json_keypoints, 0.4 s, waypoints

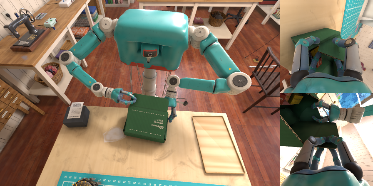R 418 -12 1092, 6 100 -6, -13 6 99, 1, tips 0 -7 121, 7 0 122, 0 8 122, -7 0 122. L 445 178 1003, 75 -1 -67, 45 75 49, 46, tips 0 30 123, 31 0 123, 0 -30 123, -30 0 124. Base. Camera 775 121 1683, -56 -16 -81, -24 97 -2
{"right": {"points": [410.9, -131.7, 1099.2, 419.2, -12.7, 1081.9, 416.3, -11.4, 1103.0], "thumb": [0.0, -7.0, 121.5], "index": [7.0, 0.0, 122.2], "middle": [0.0, 7.8, 122.5], "ring": [-6.9, 0.0, 122.2]}, "left": {"points": [355.2, 178.7, 1083.3, 459.4, 202.2, 1019.5, 430.0, 152.9, 987.2], "thumb": [0.0, 29.6, 123.1], "index": [30.6, 0.0, 123.3], "middle": [0.0, -29.6, 123.3], "ring": [-30.3, 0.0, 123.5]}, "base": [0.0, 0.0, 0.000]}

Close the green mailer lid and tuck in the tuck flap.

{"right": {"points": [411.0, -131.6, 1098.8, 419.0, -12.7, 1081.7, 416.4, -11.3, 1101.4], "thumb": [0.0, 18.9, 99.5], "index": [-29.9, 0.0, 83.3], "middle": [0.0, -29.0, 83.7], "ring": [30.0, 0.0, 83.4]}, "left": {"points": [330.1, 185.8, 1117.0, 428.6, 210.6, 1045.0, 396.1, 161.6, 1014.3], "index": [30.6, 0.0, 123.6], "middle": [0.0, -30.0, 123.4], "ring": [-31.7, 0.0, 123.9]}}
